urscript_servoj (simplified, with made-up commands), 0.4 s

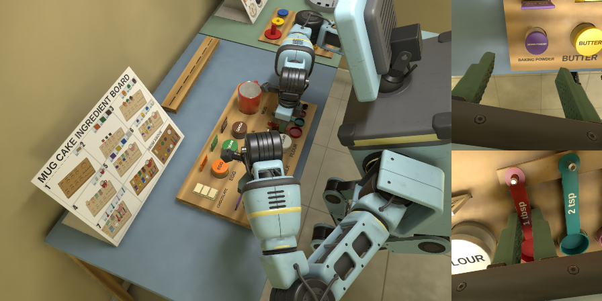R joints 121 16 -83 117 -88 96 -78, 379 -9 43, 0 0 -100, -2 -100 0, 13. L joints 128 72 -67 130 110 -110 45, 367 325 146, 0 0 -100, -28 -96 0, 70. Torso joints 325. Base. Camera 277 747 941, 22 -54 -81, -93 -37 -1
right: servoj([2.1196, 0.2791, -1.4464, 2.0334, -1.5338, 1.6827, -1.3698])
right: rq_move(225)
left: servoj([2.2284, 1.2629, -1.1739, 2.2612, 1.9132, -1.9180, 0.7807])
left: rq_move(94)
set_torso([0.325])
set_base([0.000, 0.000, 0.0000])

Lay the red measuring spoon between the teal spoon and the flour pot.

right: servoj([2.1180, 0.2794, -1.4483, 2.0335, -1.5360, 1.6814, -1.3702])
right: rq_move(195)
set_base([0.000, 0.000, -0.0001])
